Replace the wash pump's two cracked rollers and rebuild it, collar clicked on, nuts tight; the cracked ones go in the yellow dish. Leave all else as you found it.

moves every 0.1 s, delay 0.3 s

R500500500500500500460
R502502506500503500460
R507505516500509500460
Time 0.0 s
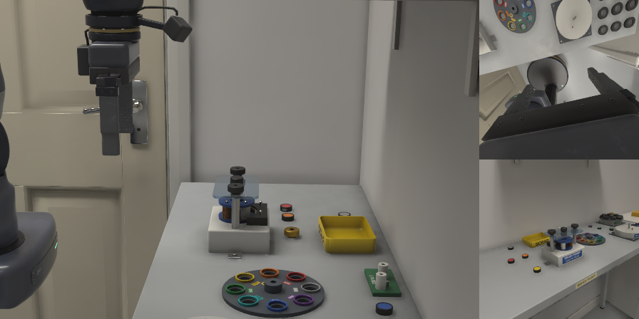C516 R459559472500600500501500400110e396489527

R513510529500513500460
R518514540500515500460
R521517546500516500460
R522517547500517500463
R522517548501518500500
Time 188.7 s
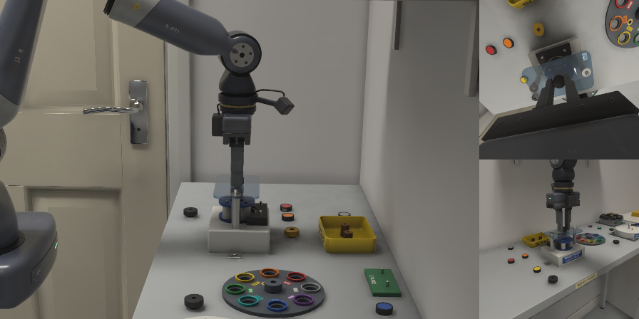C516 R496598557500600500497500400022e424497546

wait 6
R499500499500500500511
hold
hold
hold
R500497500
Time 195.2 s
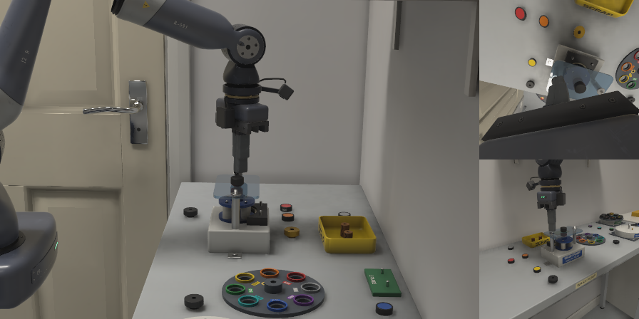C516 R497596569500600500553500415000e425499550

R498499502
R498495501
R498491500
R499490499
R500491499
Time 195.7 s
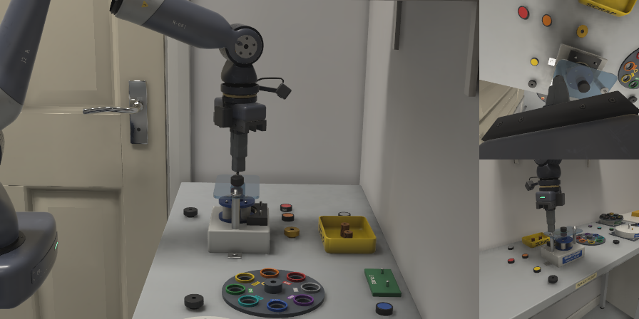C516 R496595571500600500553500415000e424498551

hold
hold
R499499500
hold
hold
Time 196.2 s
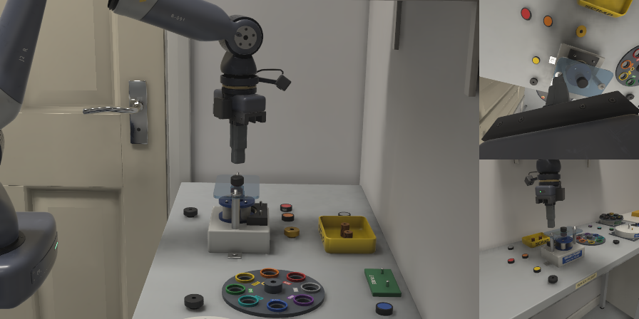C516 R496592571500600500553500415000e423497550

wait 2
R498491500500492500500
R495484502501484500500
R487487508501482500500
R480497514500482500536
R476508518500481500500
R473517519500481500500
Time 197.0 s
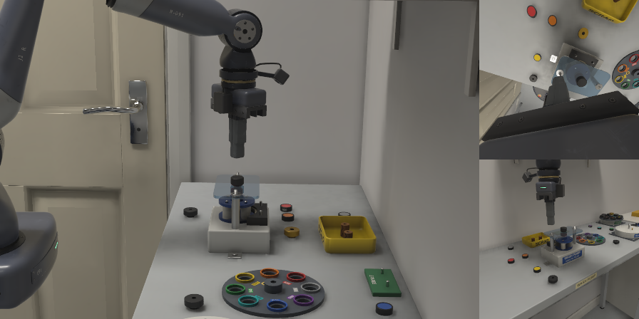C516 R495588572500600500565500424000e420496550

R473522518500481500500
R475525517500481500500
R478528515501482500500
R479531514501482500500
R483534511500482500500
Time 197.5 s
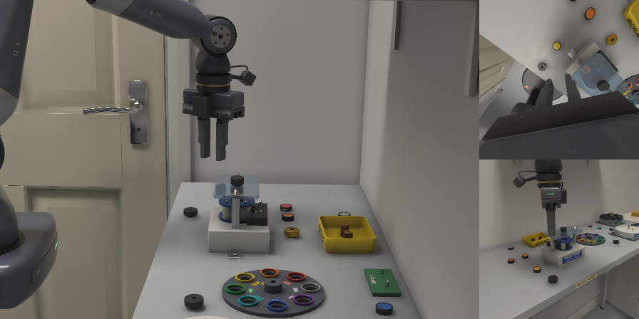C516 R481595582500600500587500452034e415494553

R488535508500481500500
R493530505500481500500
R496522502501483500500
R498512500501490500500
hold
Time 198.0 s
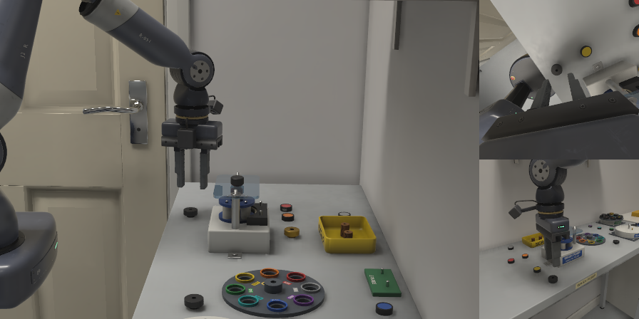C516 R473613588500600500599500484036e419497559

hold
R500499499500500500500
hold
hold
hold
R500507499
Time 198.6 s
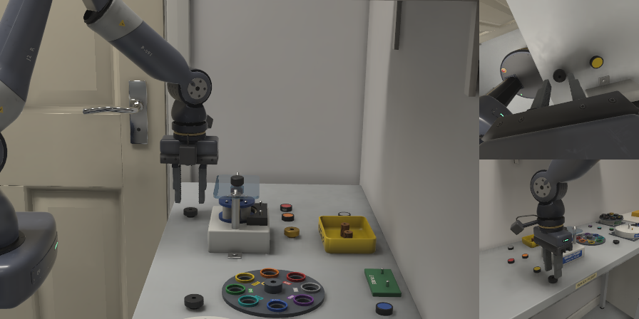C516 R472617588500600500600500497036e421498560

R501515499
R501516499
R500511500
R499505500
hold
hold
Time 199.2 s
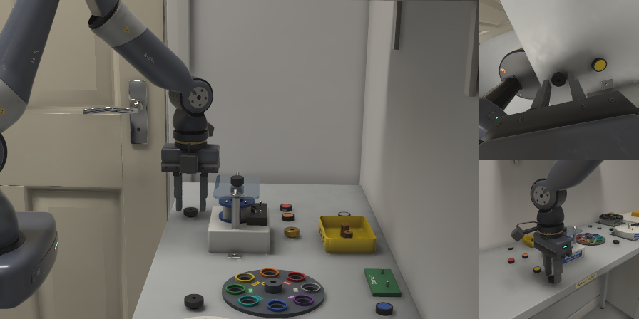C516 R473623588500600500600500497036e425501562

R499500499500500500488
hold
R500499499
R500499499
hold
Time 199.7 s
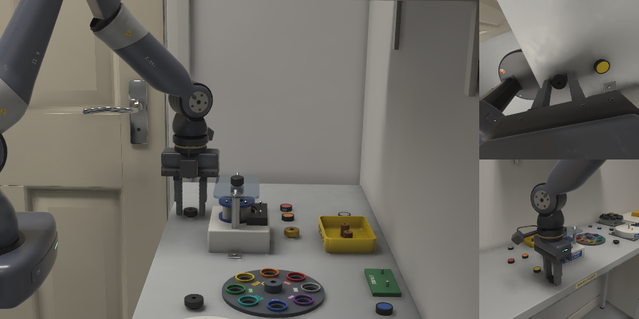C516 R473624588500600500600500497028e425501562

R499499499500500500496
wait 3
R500489499500492500500
R501476499500485500500
R504465496500482500500
R507461493500481500500
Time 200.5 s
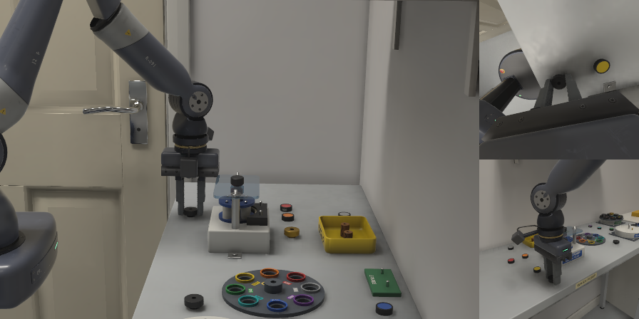C516 R473622588500600500600500501027e424500562

R513459489500481500500
R517461486500481500500
R521465483500482500500
R525468480500482500500
R527474478500481500500
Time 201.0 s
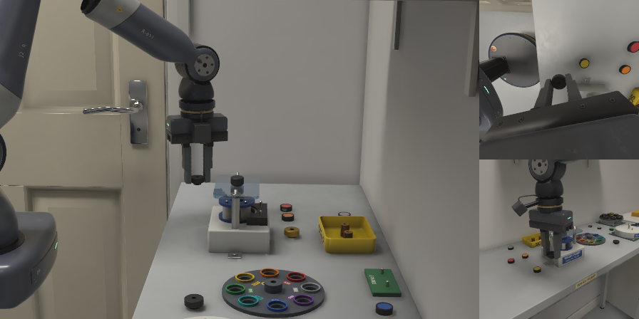C516 R477604585500600500595500532027e417496556

R528479477500481500500
R526488479500481500500
R521499483500482500500
R513510489500482500500
R506515494500483500500
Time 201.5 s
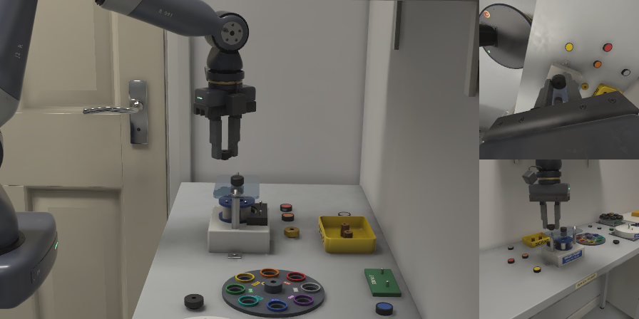C516 R491590574500600500578500563027e418495551

R501511498500489500500
hold
hold
R499499500500500499500
hold
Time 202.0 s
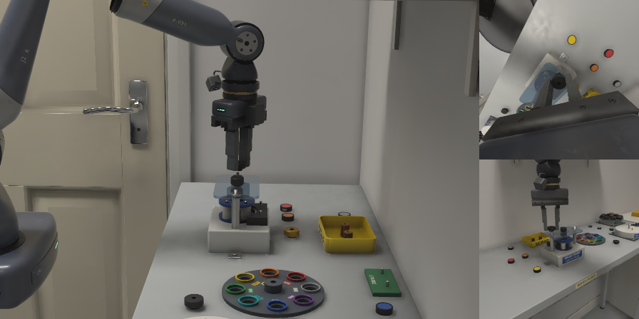C516 R496594571499600500558501581027e424498551

hold
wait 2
R499501499
R499502499
R500502499
R500502500
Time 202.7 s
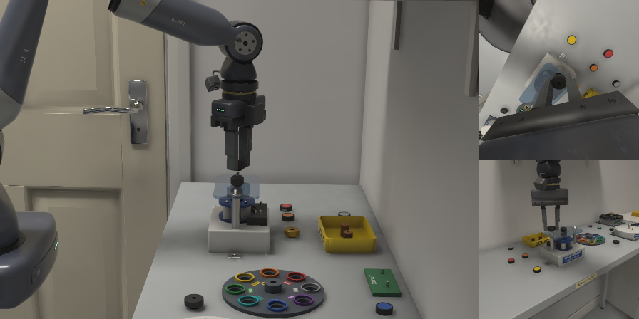C516 R496594571500600500558500581027e424498551

R499503500
hold
R499501499
R500500500
hold
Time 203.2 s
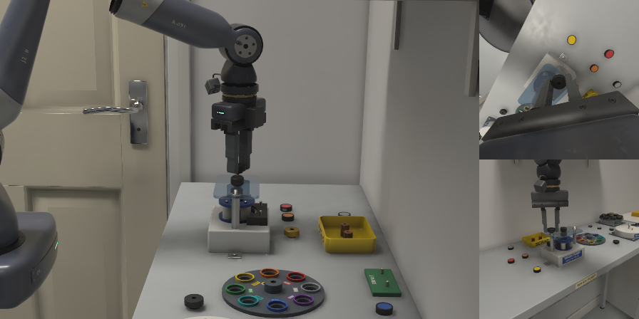C516 R496596571500600500558500581027e425498551

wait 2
R500500500500522500500
R499500500500544500500
R499500500500553500500
R499500500500554500500
R499500500500554500500
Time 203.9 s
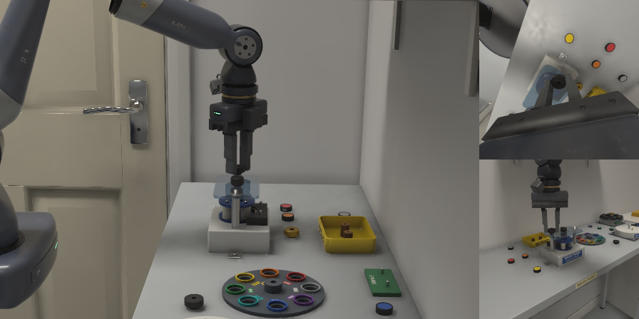C516 R496596570500600500580500560027e425498551

R499500500500554500500
R499500501500555500500
R500500501500554500500
R500500501500553500500
R500500501500554500500
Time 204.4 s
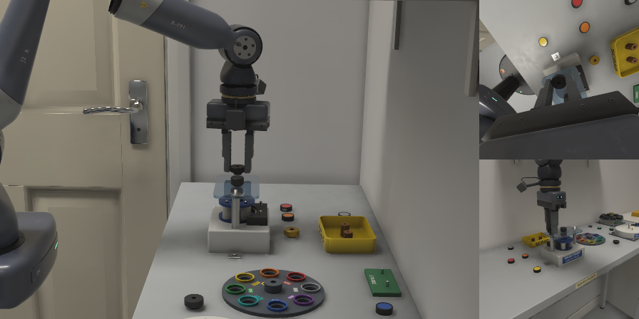C516 R496596570500600500597500474027e425498551

R500500501500554499500
R500500501500555499500
R500500501500554500500
R500500501500554500500
R500500501500554499500
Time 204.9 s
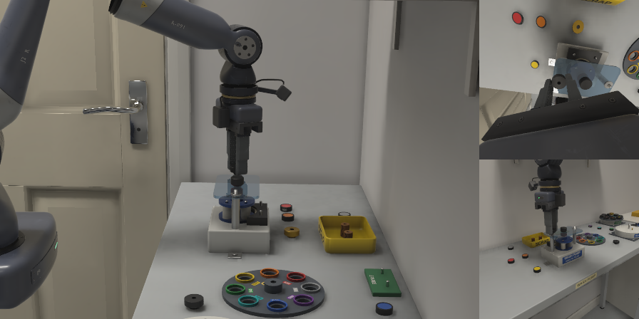C516 R496596571500600500532500405027e425498551

R501500501499554499500
R501500501500554500500
R501500501500555500500
R501500500500553499500
R501500500500554499500
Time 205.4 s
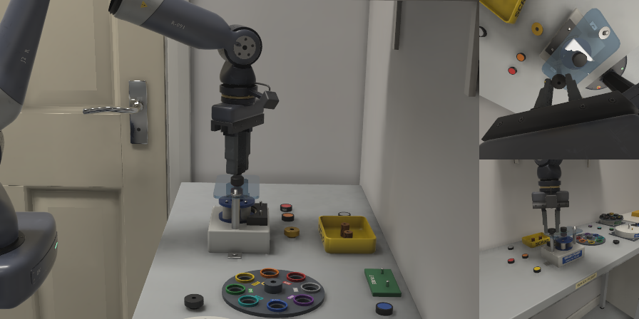C516 R496596571500600500430500429027e425498551

R501500500500554499500
R501500500500554499500
R501500500499553499500
R501500500499554499500
R501500500500554499500
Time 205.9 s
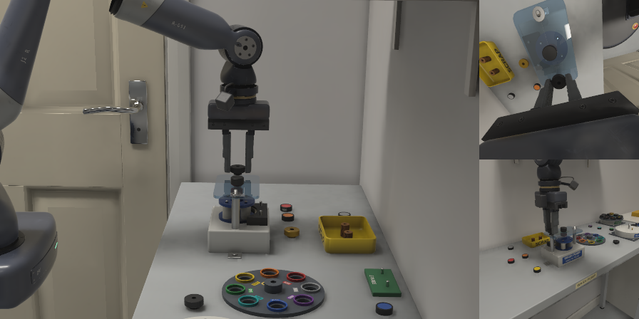C516 R496596571500600500402500519027e425498551

R501500500500550499500
R500500500500532499500
R500500500500512499500
hold
hold
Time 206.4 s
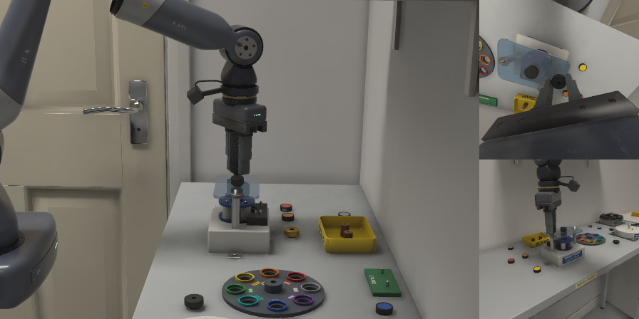C516 R496596571500600500451500587027e425499551

R500500500500478500510
R500499500500456500506
R499499499500447500500
R499499499501447500500
R499500499501447500500
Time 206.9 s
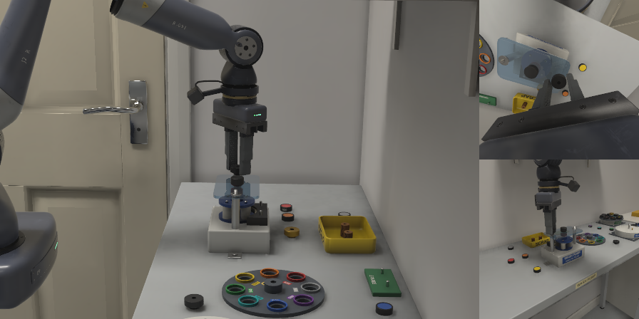C516 R497596571500600500428500569033e425499551

R499500499501446500500
R499499499500447500500
R500499499500447500500
R500499500500447500500
R499500500501447500500
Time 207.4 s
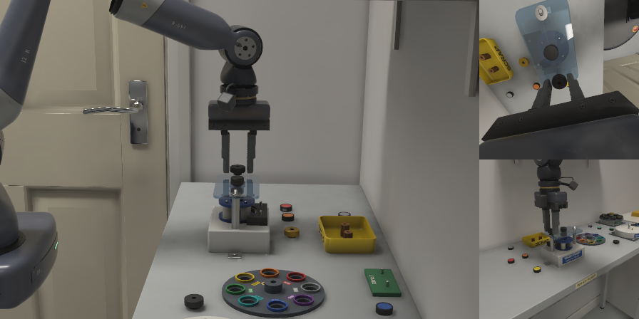C516 R496596571500600500401500487033e425498551

R499499500501447500500
R499499499500446500500
R499499499500446500500
R499500499500446500500
R499500499500446500500
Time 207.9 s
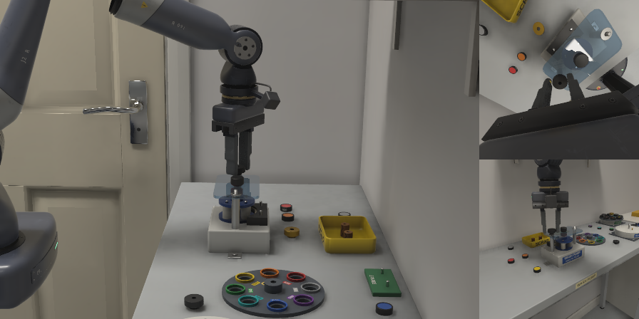C516 R496596571500600500465500406033e425498551

R499499499500447500500
R500499500500448501500
R500499499500447501500
R499500499501446500500
R499499499501446500500
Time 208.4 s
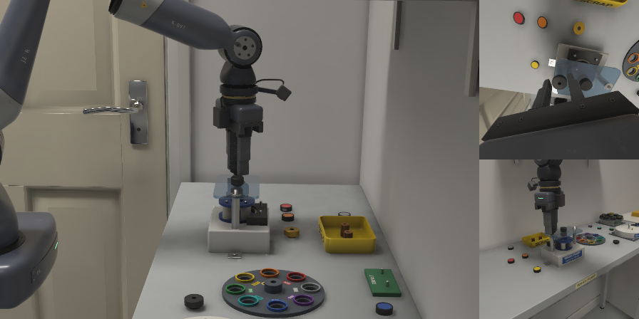C516 R496596571500600500559500420033e425498551

R499499499500447500500
R499500500500446500500
R499500500500447500500
R499500499500447500500
R499499499501446500500
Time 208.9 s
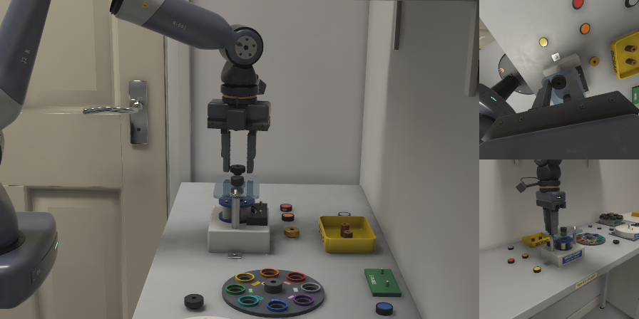C516 R496596571500600500600500506033e425498551

R499499499501446500500
R500499499500447500500
R500499499500451500500
R499500500500469500500
R499500500500492500490
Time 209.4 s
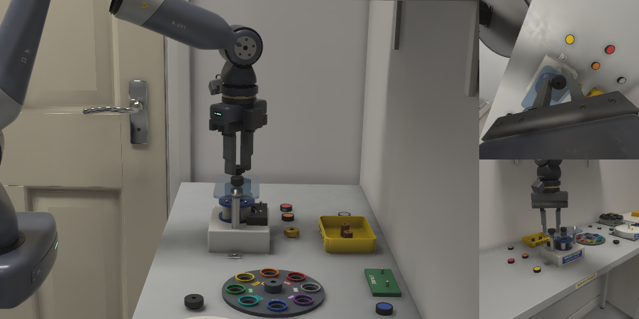C516 R496596571500600500549500587033e425498551

R499499499500520500500
R500499499500542500500
R500499500500552499500
R500499500500554499500
R500499500500554500500
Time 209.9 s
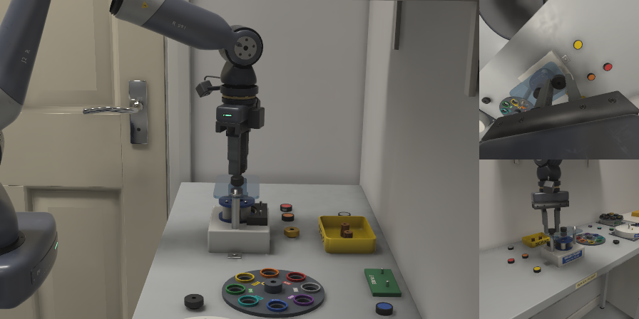C516 R496596571500600499544501590026e425498551

R500499500500553500500
R500499500500553499500
R500499500500553499500
R500499500500553500500
R500499500500553500500
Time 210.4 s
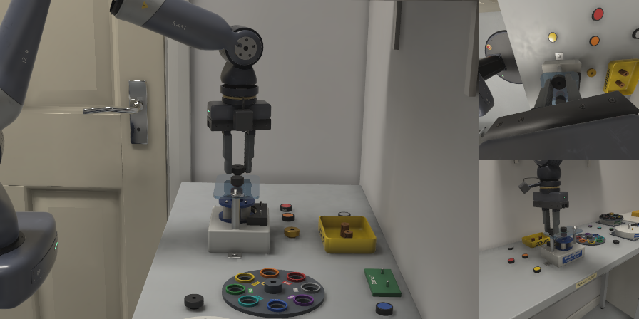C516 R496596571500600500600500503026e425498551

R500499500499554499500
R500499500499553499500
R500499500500553499500
R500499500500553499500
R500499500500553500500
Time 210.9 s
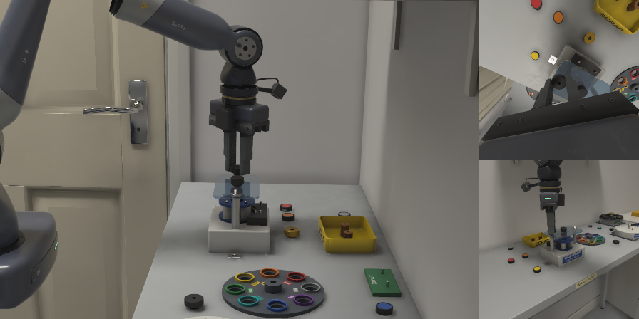C516 R496596571500600500564500423026e425498551

R500499500500553500500
R500499500499554500500
R500499500499553500500
R500499500499553499500
R500499500499553499500
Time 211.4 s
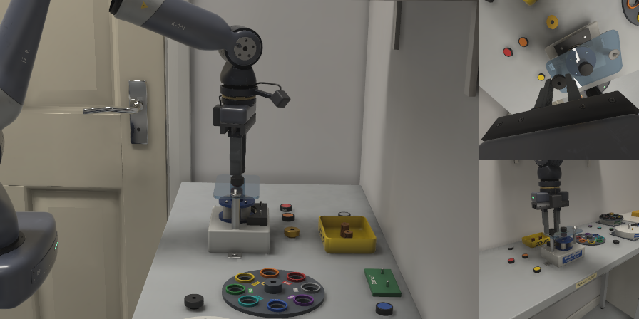C516 R496596571500600501472500404026e425498551

R500499500500554500500
R500499500500553500500
R500499500500553499500
R500499500500553499500
R500499500500554500500
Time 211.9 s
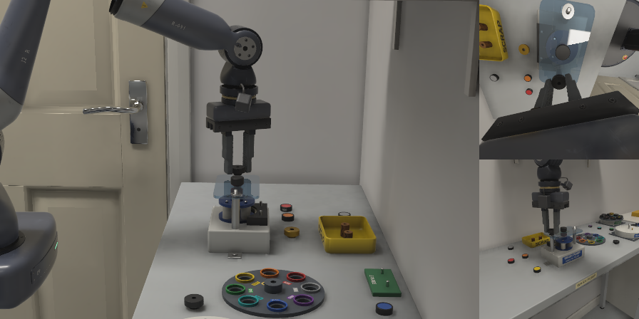C516 R496596571500600500402500481026e425498551

R500499500500553500500
R500499500499553499500
R500499500499550499500
R500499500500532500500
R500499500500512500500
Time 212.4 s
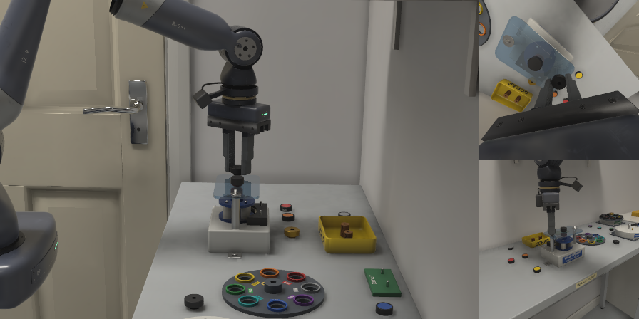C516 R496597571500600500423500564026e425498551

hold
hold
R500499500500477500510
R500499500500455500506
R500499500500446500500
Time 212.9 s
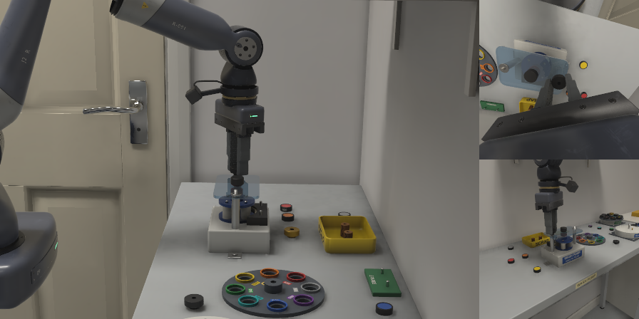C516 R496597571500600500453500588026e425499551

R499500499501447500500
R499500499501447500500
R499499499501447500500
R499499500500446500500
R499499499500447500500
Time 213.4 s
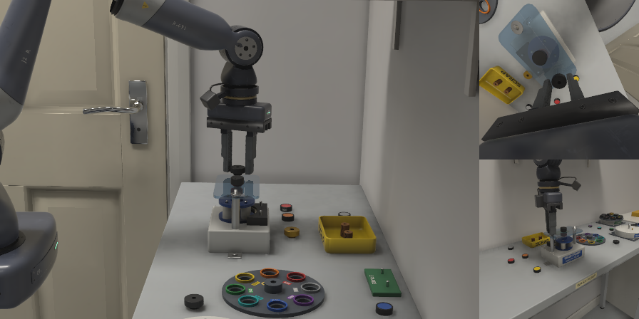C516 R496597571500600500401500517032e425499551

R499500499501447500500
R499500499501447500500
R500499499500447500500
R500499500500447500500
R499499500500447500500
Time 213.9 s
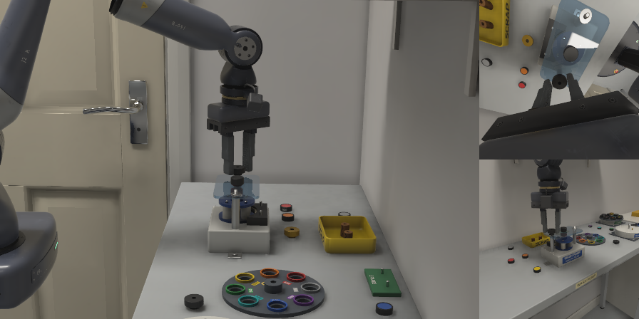C516 R496597571500600500425500434032e425498551

R499500499500447500500
R499499499500447500500
R499499499500447501500
R499499499501447501500
R500500499501447500500
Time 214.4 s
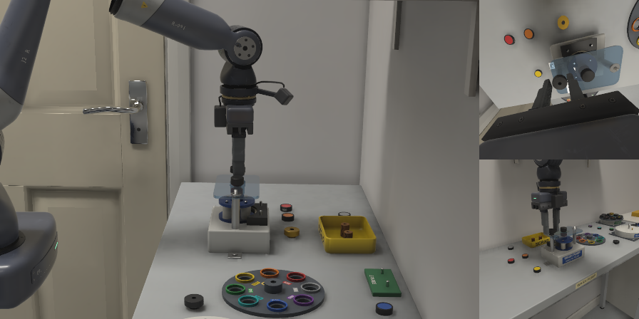C516 R496596571500600500524500403032e425498551

R499500499500447500500
R499499500500446500500
R499499500501447500500
R499500499501447500500
R499500499500447500500
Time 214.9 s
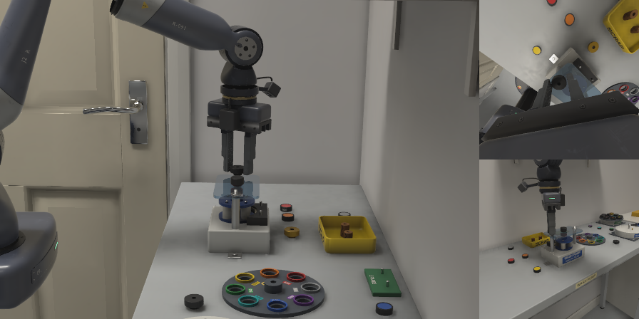C516 R496596571500600500595500467032e425499551

R500499499500446500500
R500499500500447500500
R499499499501447500500
R499499499501447500500
R499499499500450500500
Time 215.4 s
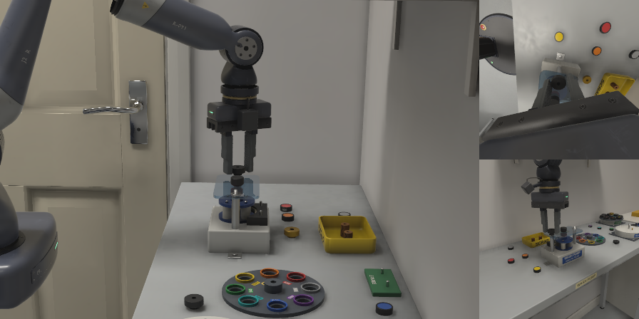C516 R496596571500600500585500553032e425499551

R499500500500469500500
R499500500500492500491
R500499499500520500500
R500499500500542499500
R500499500500553499500
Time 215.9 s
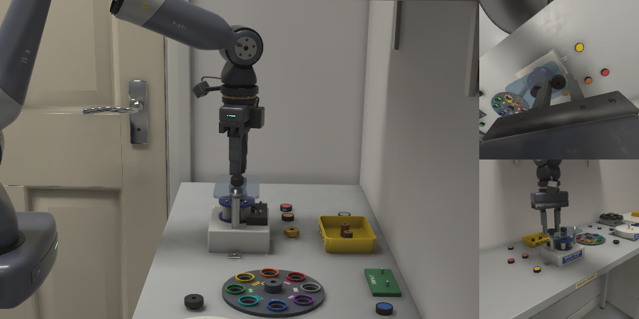C516 R496596571500600500524500597031e425499551

R500499500500555499500
R500499500500554500500
R500499500500554500500
R500499501500554500500
R500499501500553500500
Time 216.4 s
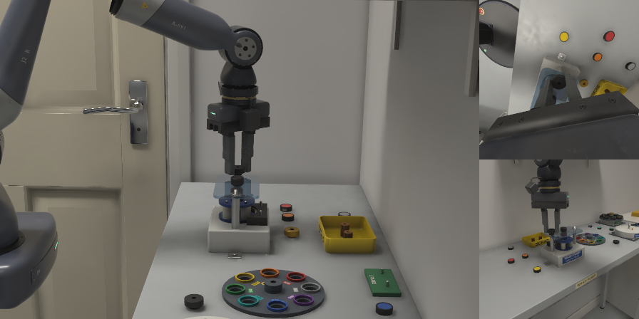C516 R496597571500600500591500542027e425499551

R500499501500554499500
R500499501500554499500
R500499500500554500500
R500499500500554500500
R500499500500555499500
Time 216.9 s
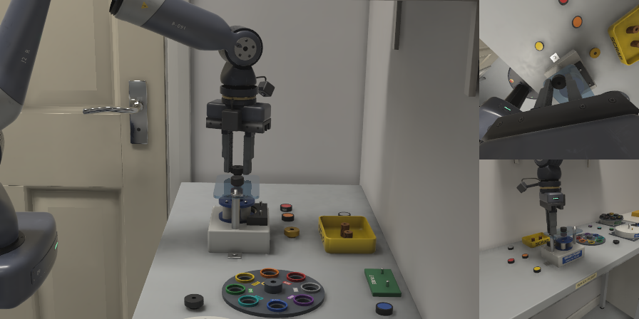C516 R496597571500600500589500455027e425498551

R500499500500554499500
R500499500500553500500
R500499500500554500500
R500499500499554500500
R500499500499554499500
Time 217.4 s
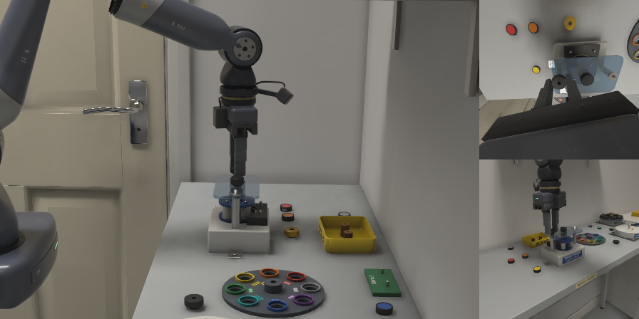C516 R496597571500600500502500400027e425498551

R500499500499553499500
R500499500500553499500
R500499500500553500500
R500499500500553500500
R500499500500553499500
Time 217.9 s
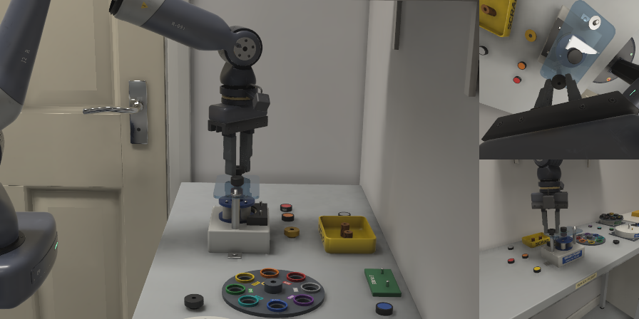C516 R496597571500600500417500444027e425498551

R500499500500553499500
R500499500500554499500
R500499500500554500500
R500499500500554500500
R500499500499550499500
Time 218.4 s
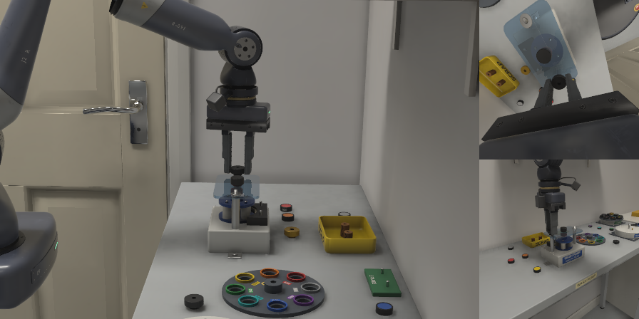C516 R496597571500600500408500538027e425498551

R500499500500532499500
hold
R500499500500502500500
hold
hold
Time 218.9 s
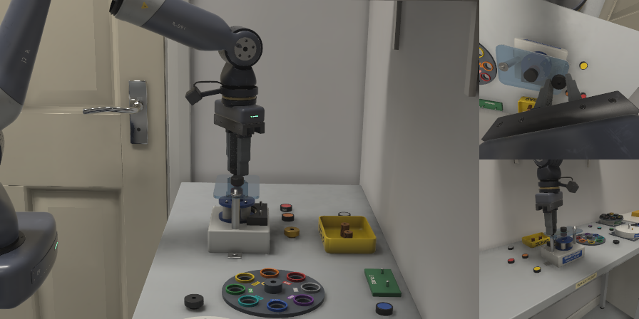C516 R496597571500600500453500588027e425499551

R500499500501478500510
R500499500501455500506
R500499500501446500500
R499500499500446500500
R499500499500447500500
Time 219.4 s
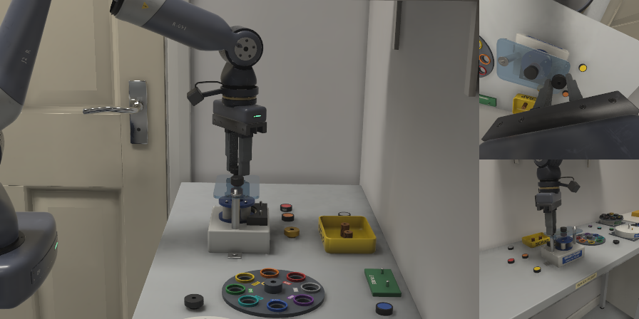C516 R496597571500600500428500569033e425499551

R499499499501447500500
R499499499501447500500
R499499499500447500500
R499500500500447500500
R499500500501447500500
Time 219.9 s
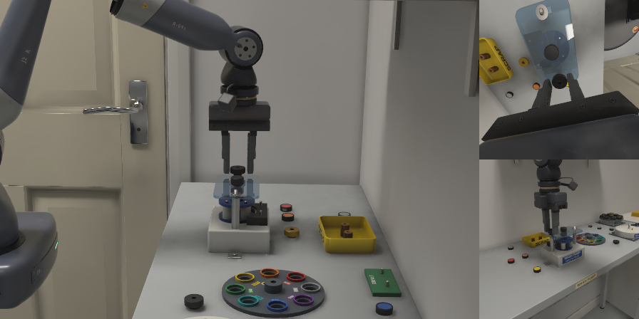C516 R496597571500600500401500486033e425499551

R499499499501446500500
R500499499500447500500
R499499499500447500500
R499500500500447500500
R499499499500447500500
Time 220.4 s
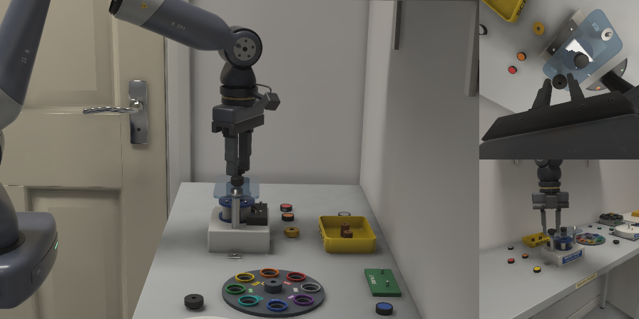C516 R496597571500600500466500406033e425498551

R499499499500447501500
R500499499500447501500
R500500500501447500500
R499500500501446500500
R499499499500446500500
